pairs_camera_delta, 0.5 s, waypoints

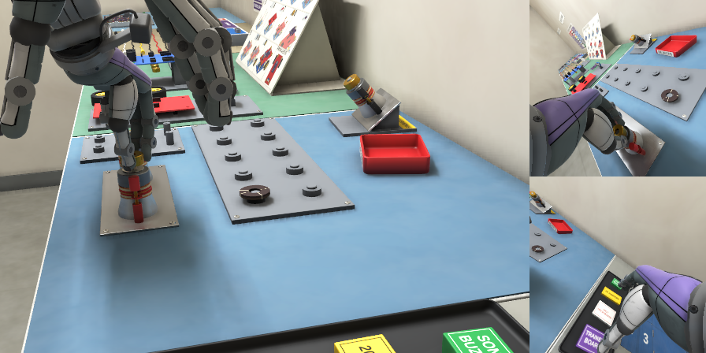R -91 -41 391, 4 94 35, 97 -11 20, 96, tips 15 -12 123, 21 106 124, 4 106 125, -13 107 122. L -154 -27 761, 4 94 34, -18 35 -92, 18, tips 15 -30 124, 24 -61 125, 6 -65 124, -10 -43 56. Base. Camera 302, -4 -94 -34

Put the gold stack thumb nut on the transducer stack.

R: position x=+0 y=+0 z=+0 | L: position x=-2 y=+1 z=+0 rotation rx=+2.8 ry=+58.1 rz=+21.4 grip=-15 thumb thumb_x=+1 thumb_y=-24 thumb_z=-8 index index_x=-2 index_y=+10 index_z=-4 middle middle_x=+0 middle_y=+11 middle_z=-4 ring ring_x=+0 ring_y=+0 ring_z=+0 | base forward=+0 left=+0 turn_left=+0.0
